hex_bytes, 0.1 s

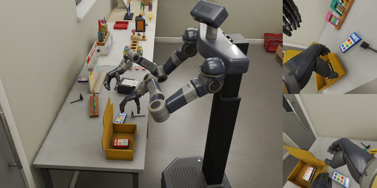R -182 889 1428, -5 71 -70, -100 1 7, 26, tips 15 26 125, 21 67 126, 4 68 125, -12 67 122, -28 70 109. L -73 1039 1398, -6 94 -34, 99 0 -16, 82, tips 15 2 124, 21 -95 125, 4 -95 125, -12 -96 122, -28 -96 106. Base. Camera 1172, 0 55 84, 100 1 0

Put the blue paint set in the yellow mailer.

800800800800800800BB78008008008008008008008008008008008008008008008DA7258438027C883124C800800800800800800800800800800800800800800800800800800
